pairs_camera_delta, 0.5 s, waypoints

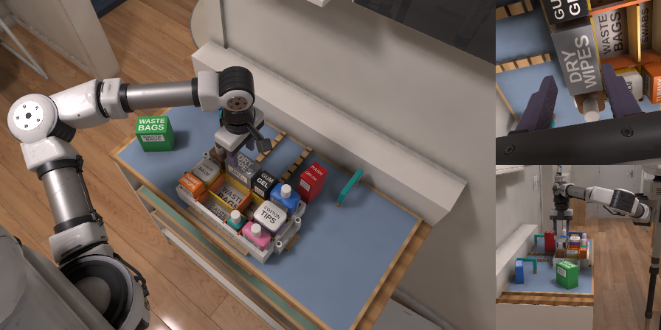R -14 -27 874, 3 51 86, -63 68 -38, 49. Base. Camera 908, -3 -51 -86

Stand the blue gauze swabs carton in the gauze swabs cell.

position x=-32 y=-99 z=+23 rotation rx=+0.0 ry=-2.9 rz=-4.5 | base forward=+0 left=+0 turn_left=+0.0
